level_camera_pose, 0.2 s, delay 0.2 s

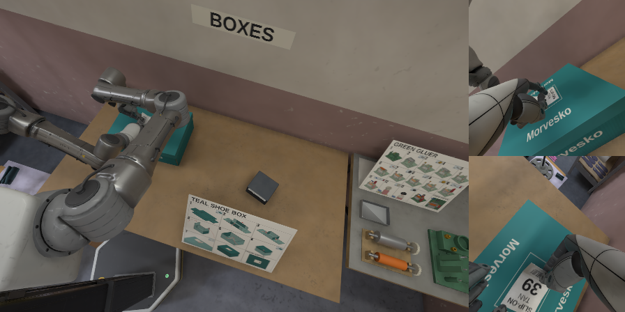R -384 893 639, 62 77 -12, -74 63 22, 0, tips 17 42 133, 18 54 135, 7 49 67, -11 47 60. L -343 890 520, 4 98 20, -22 21 -95, 0, tips 27 -86 102, 31 -119 131, 5 -44 70, -11 -40 63. Base. Camera 1062, 8 89 45, 100 -9 0
R404723410562577488426563522000t500500500i500500500m500500500r500500500 L414723380504598520478521405000t500500500i500500500m500500500r500500500 B500500500

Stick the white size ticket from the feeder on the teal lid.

R405723409t497509496i501492497r500499500 L416728388t500500501
